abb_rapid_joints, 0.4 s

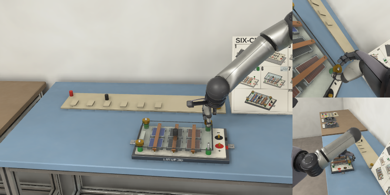R joints 117 30 43 110 65 72 -52, 512 -138 56, 3 -2 -100, 73 -69 3, 32, tips 13 17 104, 20 62 105, 5 61 105, -8 34 55. Torso joints 794. Base. Camera -166 706 694, 68 -57 -45, -66 -75 -5
MoveAbsJ [116.5,29.9,42.9,110.0,65.3,71.9,-52.1], vmax, fine, tool0;
g_MoveTo 31.6;
Set_thumb [13.2,17.1,104.2];
Set_index [20.3,61.6,105.0];
Set_middle [5.4,61.0,105.0];
Set_ring [-8.4,34.3,55.0];
Set_torso [793.8];
Set_base [0.0,0.0,0.0];

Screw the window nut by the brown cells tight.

MoveAbsJ [127.2,43.0,27.5,115.6,47.6,26.5,-97.8], vmax, fine, tool0;
g_MoveTo 31.2;
Set_thumb [13.1,17.7,104.1];
Set_middle [5.2,61.4,104.7];
Set_ring [-8.3,34.3,55.1];
Set_base [0.2,0.1,0.0];
